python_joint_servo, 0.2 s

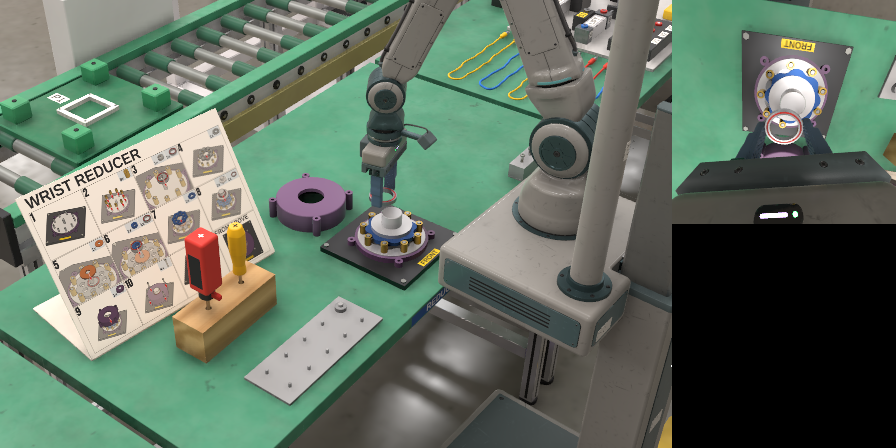R joints -9 19 15 138 -13 24 20, 365 127 109, 0 0 -100, -26 96 0, 52. Torso joints 601. Base. Camera -561 1339 1152, 53 -61 -59, -76 -65 0
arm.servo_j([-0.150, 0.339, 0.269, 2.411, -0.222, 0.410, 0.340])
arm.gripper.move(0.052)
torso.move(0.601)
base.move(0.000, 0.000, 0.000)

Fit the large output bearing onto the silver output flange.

arm.servo_j([-0.202, 0.327, 0.264, 2.471, -0.225, 0.365, 0.397])
arm.gripper.move(0.042)
